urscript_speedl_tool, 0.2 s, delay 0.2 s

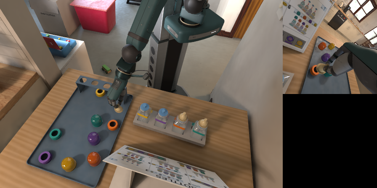R -95 640 419, -2 100 -2, -62 -3 -78, 0, tips 15 36 124, 16 55 125, 7 44 64. Base. Camera 812, 1 80 60, 100 -2 0

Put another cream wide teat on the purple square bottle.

speedl(in_tool([0.191, -0.107, -0.076, 0.02, 0.02, -0.33]), a=5)
rq_move(254)
set_thumb([0.000, 0.000, 0.000])
set_index([0.000, 0.000, 0.000])
set_middle([0.000, 0.000, 0.000])
set_base([0.000, 0.000, 0.00])
